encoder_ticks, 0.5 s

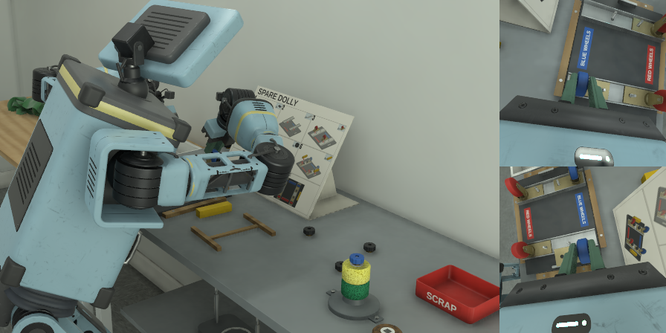R joints 108 -9 -74 82 -92 71 -17, 391 246 142, -16 58 -80, 97 26 -1, 22. L joints 111 108 -91 106 -51 76 -84, 330 491 85, 16 -60 -78, -97 -26 0, 22. Torso joints 397. Base. Camera -228 -1584 809, 35 87 -35, 93 -37 0
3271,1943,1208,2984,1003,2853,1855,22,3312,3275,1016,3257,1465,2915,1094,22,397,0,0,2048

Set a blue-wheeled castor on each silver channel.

3272,1913,1198,2954,991,2841,1853,0,3311,3274,1015,3256,1465,2916,1095,0,397,0,0,2048
